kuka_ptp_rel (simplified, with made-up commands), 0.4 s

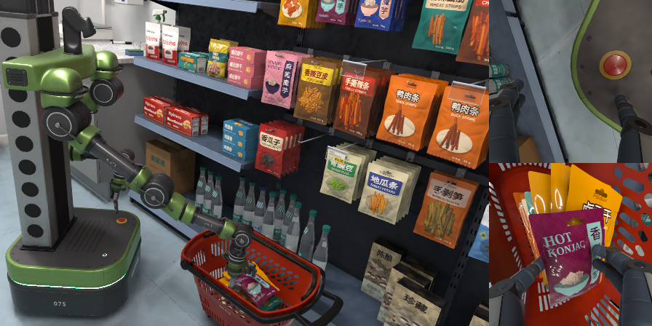R joints 4 47 24 -8 -78 -47, 724 -232 250, 34 35 -87, 61 62 49, 63, tips 0 -41 146, 12 39 147, -12 39 147. L joints 0 -51 140 12 -104 19, 180 200 316, 39 1 -92, -86 -34 -37, 126, tips 0 75 145, 12 -74 147, -12 -74 147. Torso joints 112. Camera 588 -1476 1271, 6 92 -38, 99 -3 10

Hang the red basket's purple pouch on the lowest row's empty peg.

R: PTP_REL {A1 -0.09, A2 0.28, A3 -0.48, A4 0.00, A5 0.18, A6 0.12}
R: GRIP(63.3)
